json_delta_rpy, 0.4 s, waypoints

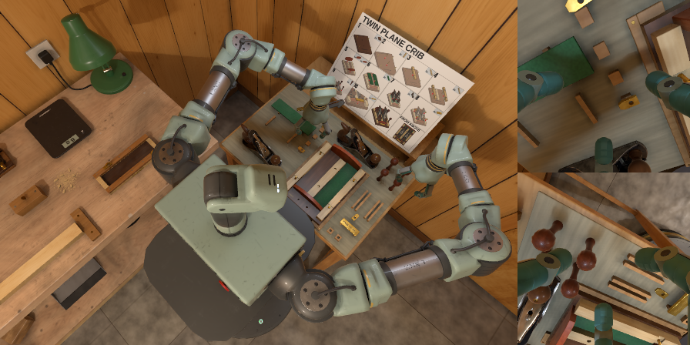R 578 -248 145, 0 0 -100, -100 1 0, 61, tips 0 -38 147, 33 19 147, -33 19 147. L 531 137 91, 0 -1 -100, 5 -100 1, 78, tips 0 47 146, 40 -23 146, -41 -24 147. Base. Camera -53 -159 1153, 28 27 -92, 70 -72 0

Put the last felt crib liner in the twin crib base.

{"right": {"position": {"x": 0.0, "y": -0.2, "z": 0.0}, "rotation": {"roll": -0.1, "pitch": 0.0, "yaw": 0.0}, "thumb": {"thumb_x": 0.0, "thumb_y": -0.8, "thumb_z": -0.5}, "index": {"index_x": 0.1, "index_y": 0.1, "index_z": -0.1}, "middle": {"middle_x": 0.4, "middle_y": -0.3, "middle_z": 0.1}}, "left": {"position": {"x": 22.1, "y": 54.4, "z": -4.1}, "rotation": {"roll": 0.5, "pitch": -0.1, "yaw": -46.0}, "thumb": {"thumb_x": 0.0, "thumb_y": 0.1, "thumb_z": -0.3}, "index": {"index_x": 0.2, "index_y": 0.1, "index_z": 0.0}, "middle": {"middle_x": 0.3, "middle_y": 0.6, "middle_z": 0.0}}, "base": {"forward": 0.1, "left": 0.0, "turn_left": 0.0}}
